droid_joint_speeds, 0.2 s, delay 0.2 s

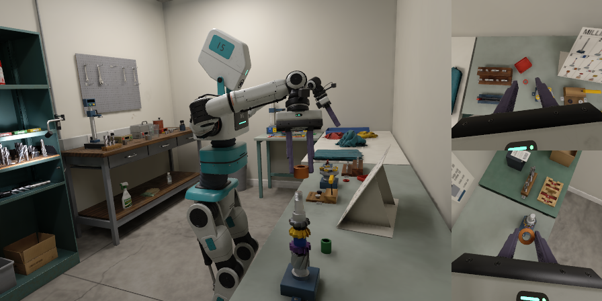R joints 119 62 -106 77 -103 102 86, 507 -552 1104, 9 -38 -92, -97 -23 0, 41. L joints 128 60 -114 94 -89 77 40, 572 379 1122, 46 7 -88, 14 -99 0, 48. Torso joints 376. Base. Camera 628 -1376 1325, -38 91 -19, 92 38 -7

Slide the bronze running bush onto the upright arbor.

[-0.01, 0.00, 0.00, 0.00, 0.01, -0.01, -0.02, 0.75, 0.00, -0.01, 0.00, -0.01, 0.00, 0.00, 0.00, 0.63, 0.000, -0.002, 0.000, -0.02]
